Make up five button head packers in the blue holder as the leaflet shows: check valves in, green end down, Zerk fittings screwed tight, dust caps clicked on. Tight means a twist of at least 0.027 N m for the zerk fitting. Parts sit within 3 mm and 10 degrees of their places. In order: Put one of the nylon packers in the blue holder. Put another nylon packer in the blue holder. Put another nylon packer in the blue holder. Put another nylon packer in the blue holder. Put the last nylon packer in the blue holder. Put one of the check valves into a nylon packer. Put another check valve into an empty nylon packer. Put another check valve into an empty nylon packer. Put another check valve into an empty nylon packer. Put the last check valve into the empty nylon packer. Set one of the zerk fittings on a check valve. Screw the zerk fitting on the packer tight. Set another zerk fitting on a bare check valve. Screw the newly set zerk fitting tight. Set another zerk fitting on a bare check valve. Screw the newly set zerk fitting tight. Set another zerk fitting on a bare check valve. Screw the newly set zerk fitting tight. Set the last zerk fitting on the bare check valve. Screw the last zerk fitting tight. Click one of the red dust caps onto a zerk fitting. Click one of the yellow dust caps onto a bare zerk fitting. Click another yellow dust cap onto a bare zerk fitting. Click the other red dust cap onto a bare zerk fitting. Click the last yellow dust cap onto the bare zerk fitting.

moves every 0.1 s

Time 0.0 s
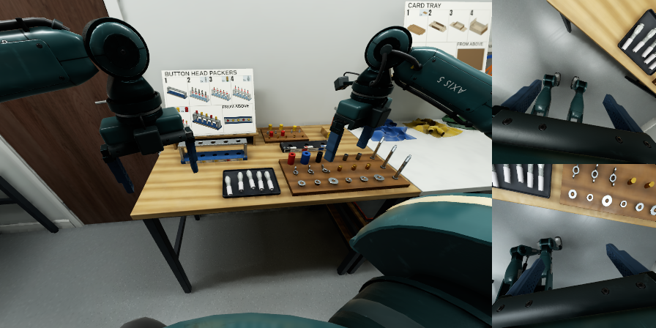C537 R560558340499600500588501547110e613534296 L457558316500600499588500547110e403511265 E471538

hold
B503499497
B512495489
B523489478
B534484468
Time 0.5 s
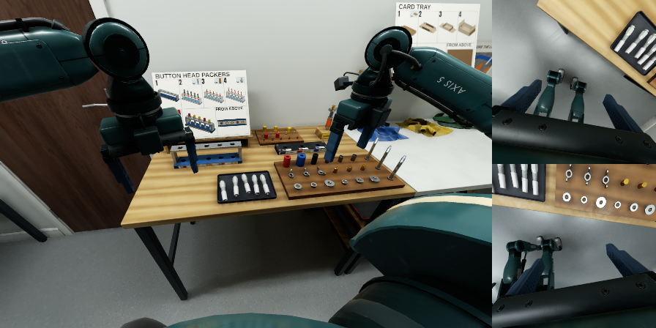C537 R560558340499600501588500547110e613534296 L457558316500600500588500547110e403511262 E471537

B543480460
B551476452
B554473449
B556472447
B555472446
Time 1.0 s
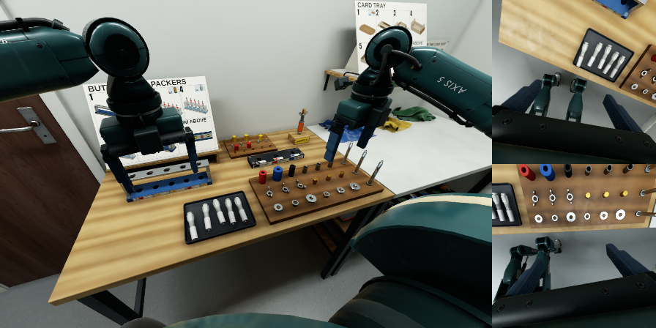C537 R560558340499600500588501547110e612534295 L457558316500600499588500547110e403511260 E471538

B553474448
B548477454
B541481461
B532485469
B521490480
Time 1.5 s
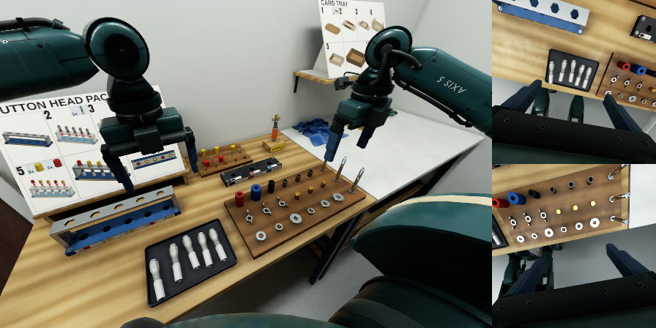C537 R560559340499600500588501547110e613534295 L457558316500600499588501547110e403511263 E471538

B511495490
hold
hold
hold
hold
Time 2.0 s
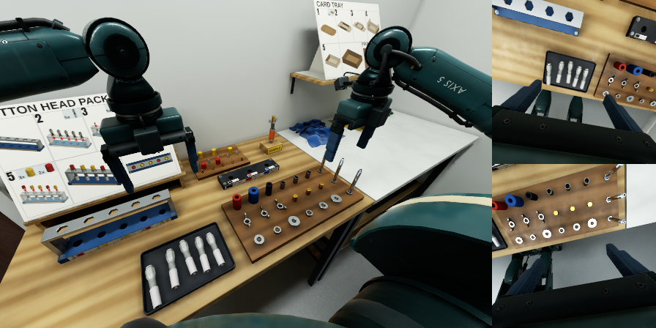C537 R560558340499600500588501547110e613534296 L457558316500600499588500547110e403511265 E471537

hold
hold
hold
E512500
E538502
E571503
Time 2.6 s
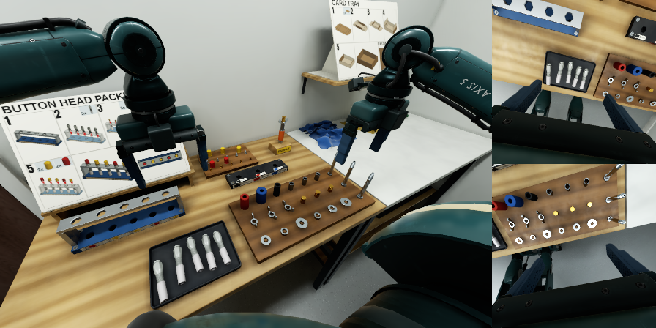C537 R570558335499600500592501539110e619534286 L465558319500600499592500539110e407511273 E477538

E598504
E610504
E603504
E577503
hold
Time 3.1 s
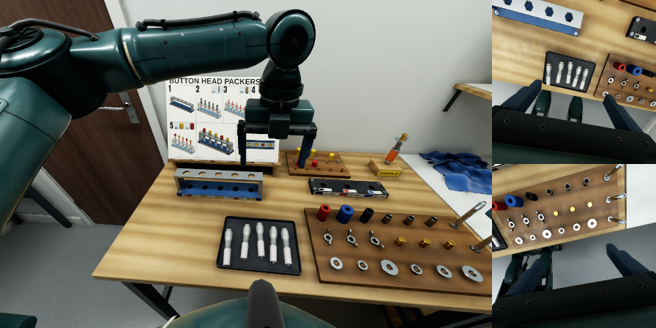C538 R613558286499600501599501488110e632533219 L514557323500600500599500489110e441511312 E506539

hold
hold
hold
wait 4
L502500502501500499500
L505499507503501496500
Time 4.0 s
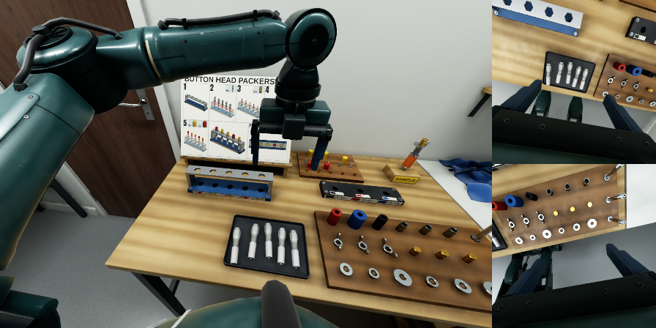C538 R615558281500600501599501485110e632533214 L518557323500600500599500486110e444511314 E508539

L507498512505502493500
L510497517507502491500
L513495523510503488500
L516491528513504486500e489498499
L518485532516506484500
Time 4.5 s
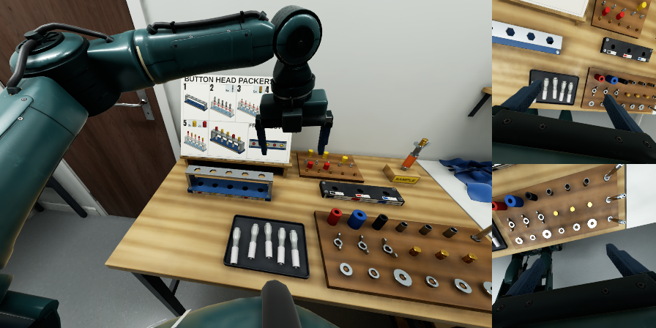C538 R615558281499600501599501485110e632533214 L525555334520597515596484479110e440511315 E508539

L519480534519507483500
L519474537522508481500
L518465538525510481500e482502499
L515457537528512481500e481500498
L513450533531513482500e480501497
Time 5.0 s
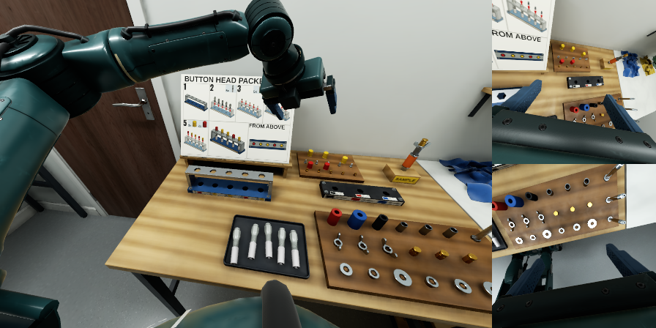C538 R615558281499600501599501485110e632533214 L535539353555571545582467452110e432513314 E508539

L510443527534514482500e479503497
L506438519537515483500e478504497
L500436510541516487500e477505496
L494438504548516493500
L489447501555514502500
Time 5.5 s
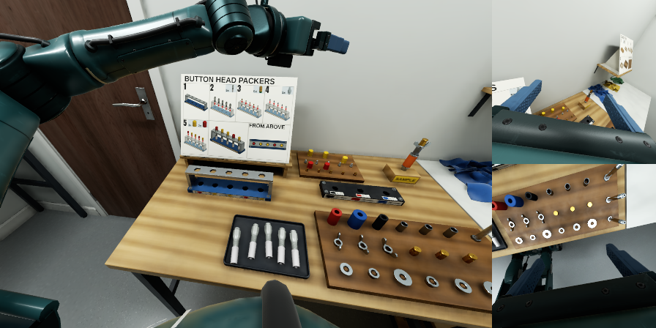C538 R615558281499600501599501485110e632533214 L536506363582513555555501417110e421514313 E508539

L486461500558509510500
L485471497558504514500e485510498
L486478493558502515500e487513499
L486485491556501515500
L487491489553500515500
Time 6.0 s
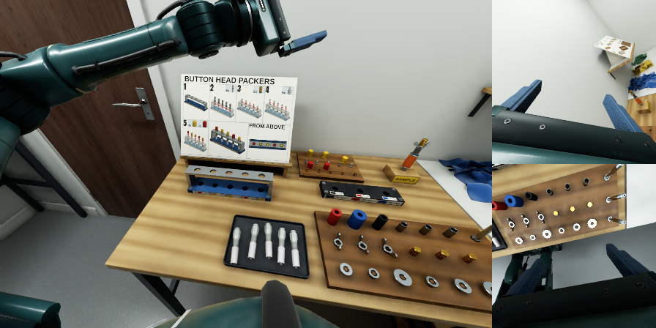C538 R615558281499600501599501485110e632533214 L529490360589480540535587465110e412518311 E508539

L488496488551499515500
L489502487549499515500
L491507488545499515500
L492510489541499514500e491504496
L492512491538500513500e491504496
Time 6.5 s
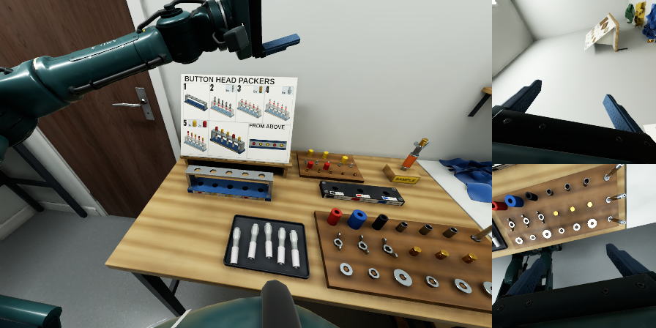C538 R615558281499600501599501485110e632533214 L523492354595479522508586550110e406522309 E508539

L492513493533500511500e491505496
L493513494528500510500
L494513495524500509500
L495510497518501507500
L496508498513501505500
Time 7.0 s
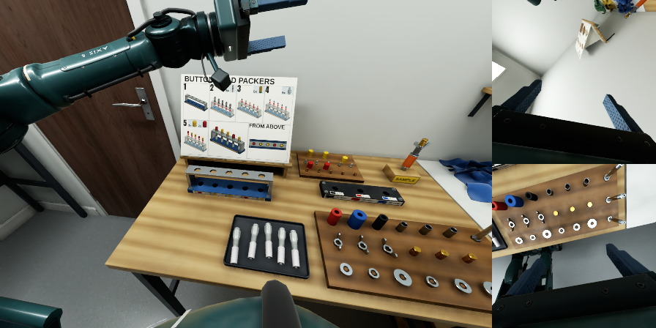C538 R615558281499600501599501485110e632533214 L519499351599488512495551586110e403524307 E508539

L498505499508500503500
hold
hold
R498501500500500500460 L499501500500501501460
R490505501500500500460 L496506499502502504460
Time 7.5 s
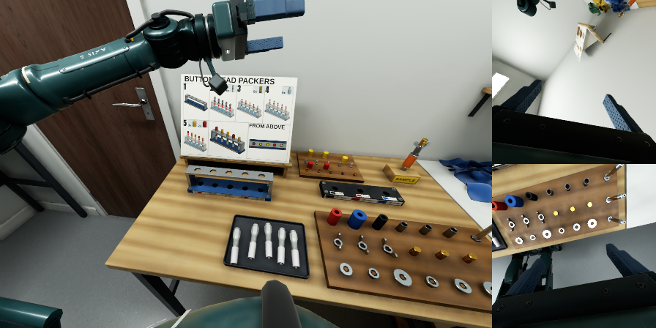C538 R615558281500600501599501485110e632533214 L518500350599490511494544590108e402525307 E508539

R480511503500499500460 L493514497504503508460
R468516505500498500460 L489523495507506514460
R458521507500498500460 L485531494509508519460
R454522507500499500460 L482535495509509521460
R451521507500499500460e498527538 L480537494510510522460
